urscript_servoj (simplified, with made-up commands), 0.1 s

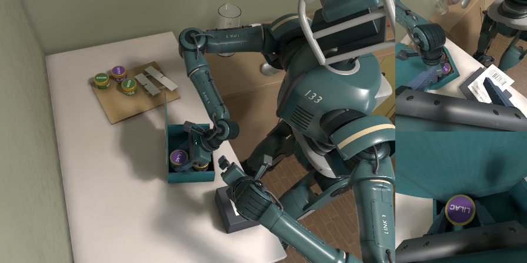R joints 90 12 -108 110 45 -91 -63, 465 -14 50, 65 -13 -74, -20 -98 0, 58. L joints 78 69 -71 122 -53 71 -100, 337 146 174, -19 -69 -70, -57 66 -49, 110. Torso joints 383. Base. Camera 589 530 961, -19 -56 -80, -96 27 4
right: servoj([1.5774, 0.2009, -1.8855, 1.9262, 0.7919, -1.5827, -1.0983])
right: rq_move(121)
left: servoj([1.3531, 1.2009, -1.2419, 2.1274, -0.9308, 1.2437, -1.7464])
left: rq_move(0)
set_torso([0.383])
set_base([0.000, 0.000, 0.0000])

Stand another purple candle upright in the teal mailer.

right: servoj([1.5456, 0.1917, -1.9123, 1.8999, 0.7545, -1.5608, -1.0872])
right: rq_move(149)
